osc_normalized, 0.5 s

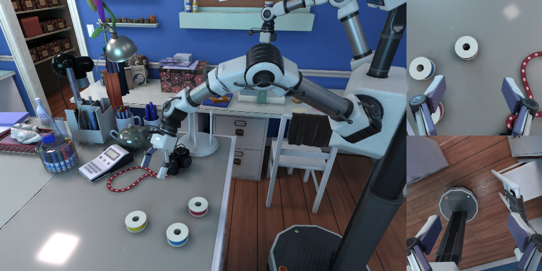R 564 -247 322, 0 0 -100, 0 -100 0, 96. L 607 627 144, 6 58 -81, 96 -25 -10, 84. Camera 120 1090 684, 45 -72 -53, -85 -53 -1

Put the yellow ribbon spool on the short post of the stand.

[0.000, 0.000, 0.000, 0.000, 0.000, 0.000, -1.00, -0.044, 0.424, -0.399, 0.209, -0.153, 0.326, -0.75]
